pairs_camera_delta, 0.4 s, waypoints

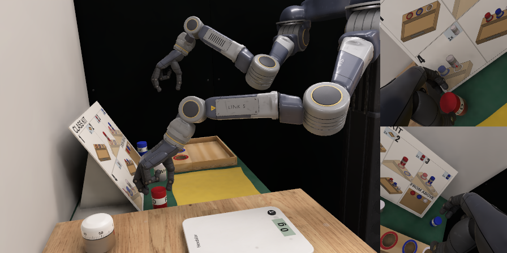R -81 -147 1123, 7 97 25, -100 8 -5, 54, tips 15 12 124, 24 81 125, 6 81 125, -10 40 66, -21 39 59. L -89 165 811, 7 97 25, 99 -9 8, 45, tips 15 -17 124, 24 -77 125, 6 -77 125, -10 -41 66, -21 -39 60. Base. Camera 422, -7 -97 -24

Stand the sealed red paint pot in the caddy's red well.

R: position x=+0 y=+0 z=+0 grip=+1 thumb thumb_x=+0 thumb_y=+0 thumb_z=+0 index index_x=+0 index_y=+0 index_z=+0 middle middle_x=-1 middle_y=+0 middle_z=+0 ring ring_x=+0 ring_y=+0 ring_z=+0 little little_x=+0 little_y=+0 little_z=+1 | L: position x=+2 y=+14 z=+3 rotation rx=+0.0 ry=-0.2 rz=+0.1 grip=-23 thumb thumb_x=+0 thumb_y=-6 thumb_z=+0 index index_x=+0 index_y=+8 index_z=+0 middle middle_x=+0 middle_y=+8 middle_z=+0 ring ring_x=+0 ring_y=+0 ring_z=-1 little little_x=+0 little_y=+0 little_z=-1
